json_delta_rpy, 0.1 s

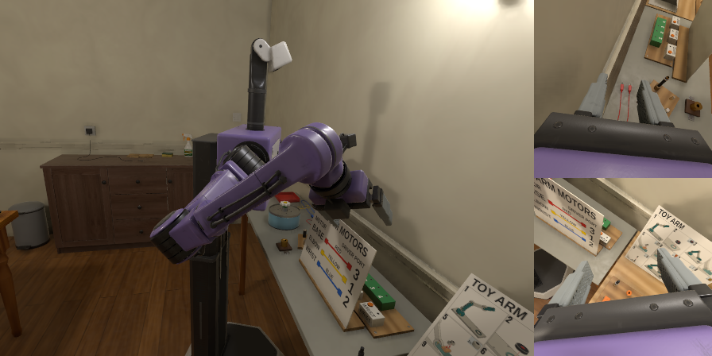R 361 -475 1220, 52 52 -67, 84 -42 33, 94. L 392 381 1048, 48 -68 -56, -82 -57 -2, 45. Base. Camera 248 -1018 1442, -13 95 -28, 99 16 6

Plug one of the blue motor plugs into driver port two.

{"left": {"position": {"x": -9.3, "y": 17.5, "z": -18.6}, "rotation": {"roll": -0.5, "pitch": 0.0, "yaw": 0.9}}}
